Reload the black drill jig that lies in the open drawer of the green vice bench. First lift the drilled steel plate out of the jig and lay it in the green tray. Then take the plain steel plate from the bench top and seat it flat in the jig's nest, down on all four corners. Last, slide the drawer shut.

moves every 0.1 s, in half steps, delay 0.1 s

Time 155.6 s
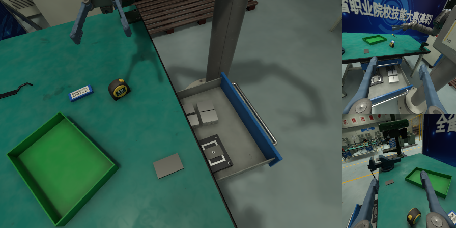C559 R451573349509523403400502491124e431570494 L604565361405530509510501600124e686588425

hold
R502500497496496500500
R508500491489490498495
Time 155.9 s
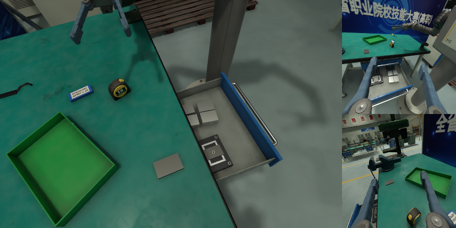C559 R451573349509522403400502491124e431570494 L604565361405530509510501600124e686588425

R522506469482484496500
R540512440475476494496
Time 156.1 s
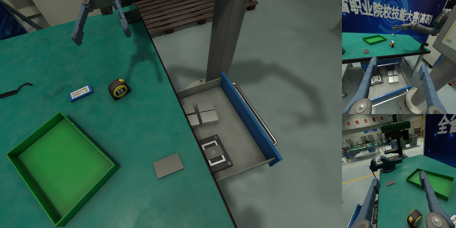C559 R451573348512519403401502488119e431570494 L604565361405530509510501600124e686588425

R561518413475474494500
R575522398480476495495e466534380
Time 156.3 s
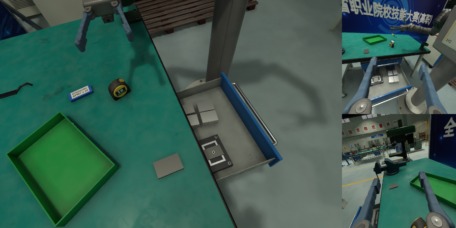C559 R455574342520511403402503480115e429570490 L604565361405530509510501600124e686588425

R586520396484478495500
R592520397489480495495
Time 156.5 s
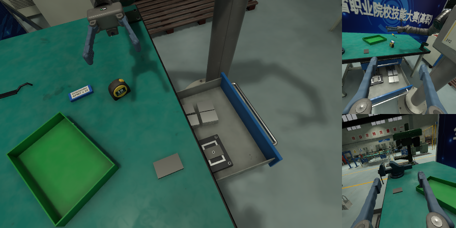C559 R462576333527505404404503473110e426573480 L604565361405530509510501600124e686588425

R596520399493484496500
R601518403495486497496
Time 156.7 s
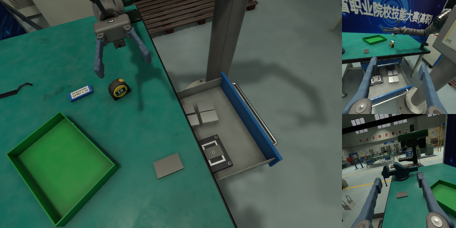C559 R469578324532501405405503468105e425577469 L604565361405530509510501600124e686588425

R606518408498486499500
R612518414500486500500
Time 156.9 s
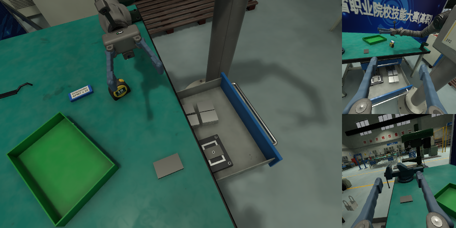C559 R478579316536499407407503464101e426583458 L604565361405530509510501600124e686587425

R617518422503488499500
R623516428504490500500
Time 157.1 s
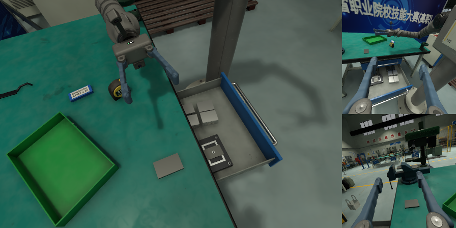C559 R488581308540499408408503460101e429587447 L604565361405530509510501600124e686587425

R628518438506490501500
R632518450507492504500
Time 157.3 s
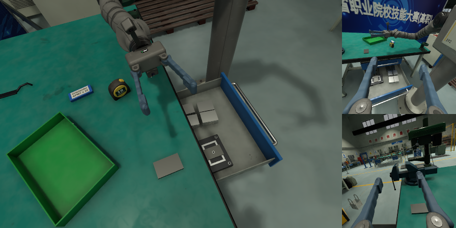C559 R498582302543500409410504457101e433592438 L604565361405530509510500600124e686587425

R635524464510492506500
R639528478512494507500e584552432
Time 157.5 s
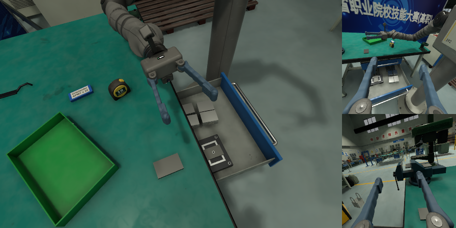C559 R509584297545502411411503455101e438596429 L604565361405530509510500600124e686587425

R638536494516494508500e592554447
R635546511518496509500e596556463
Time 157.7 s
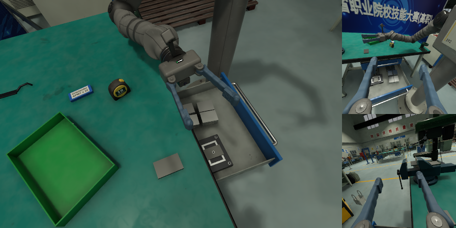C559 R521587295546506411411503454101e445600423 L604565361405530509510500600124e686587425

R622560527520498510500e592554482
R609576540520500513500e587552500
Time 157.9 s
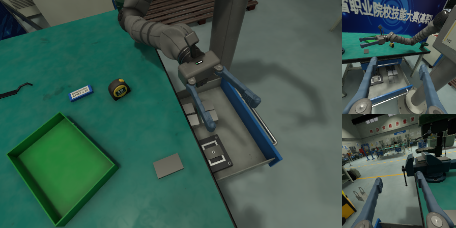C559 R533591296547512413412503453101e454605419 L604565361405530509510500600124e686587425

R590594549522502514500e579548516
R570608553524504515500e568544531
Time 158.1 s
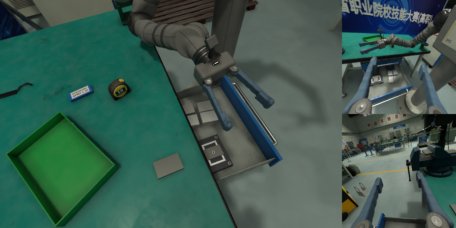C559 R542598300546519413412503453101e461610419 L604565361405530509510501600124e686587425

R550620552525506513500e555538541
R532628551523506512500e544532546
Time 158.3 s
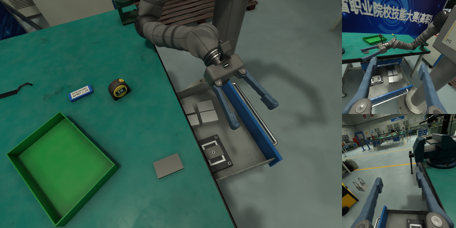C559 R548608304544527414411502455101e468614421 L604565361405530509510501600124e686588425

R515634544523506512500e533526549
R502638539520506513500e525522546
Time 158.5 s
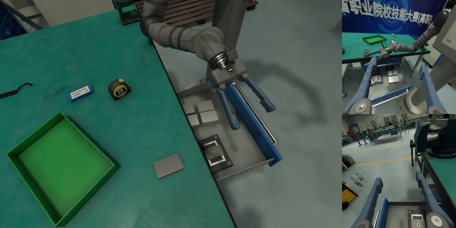C559 R551619308541534416410502457101e472617425 L604565361405530509510501600124e686588425

R493638531519506512500e520516540
R484640525520506510500e516512536
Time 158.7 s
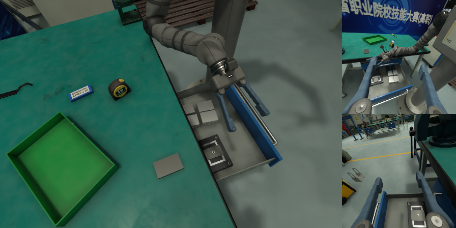C559 R551631312538541417409501458101e475619429 L604565361405530509510501600124e686588425

R478640520518506509500
R473640514516506508500
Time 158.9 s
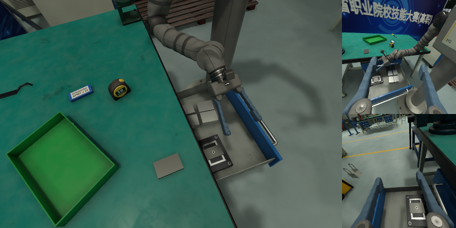C559 R550643314536547419408501460101e476620432 L604565361405530509510501600124e686588425

R470640510516506508500
R466638505515506507500e516506505
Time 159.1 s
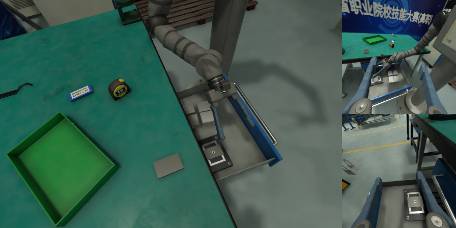C559 R547655315533551421408501462101e477621434 L604565361405530509510501600124e686588425

R464636501515506507500
R461636499515506507500
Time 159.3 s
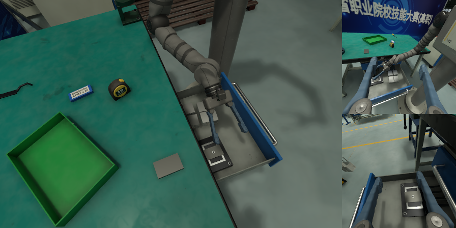C559 R544667315531555423407501464101e478621435 L604565361405530509510501600124e686588425

R461630495513506506500
R462620493511506505500
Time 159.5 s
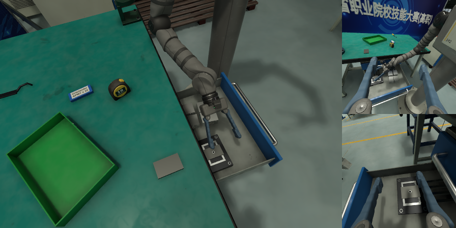C559 R541679315528559424406500465101e479621434 L604565361405530509510501600124e686588425

R468598494510504504500e524502477
R477574495507504504500e522500480
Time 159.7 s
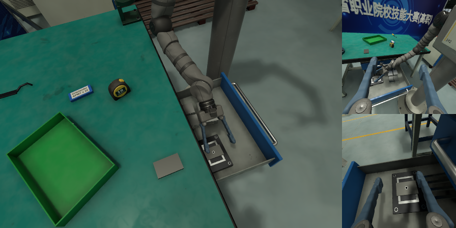C559 R538689314526562426406501467101e481621432 L604565361405530509510501600124e686588425

R485546498505502503500e516500486
R492524497
